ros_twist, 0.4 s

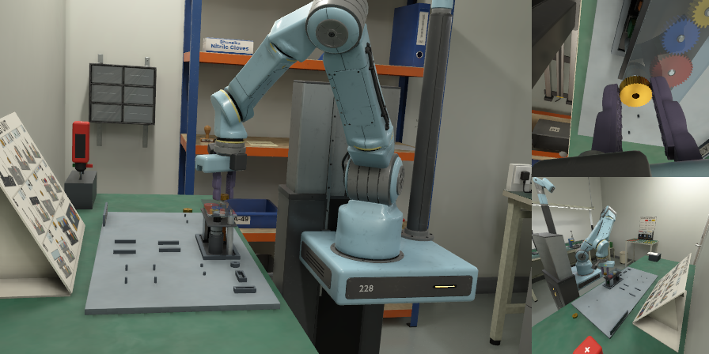R 7 -321 116, 0 0 -100, 47 -88 0, 24. Base. Camera 1244 -527 383, -96 23 -18, 22 97 6

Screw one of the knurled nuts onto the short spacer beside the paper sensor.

twist: {linear: {x: 0.001, y: -0.001, z: 0.001}, angular: {x: -0.01, y: 0.00, z: 0.00}}
gripper: {position: 0.034}
cmd_vel: {linear: {x: 0.000, y: 0.000}, angular: {z: 0.000}}
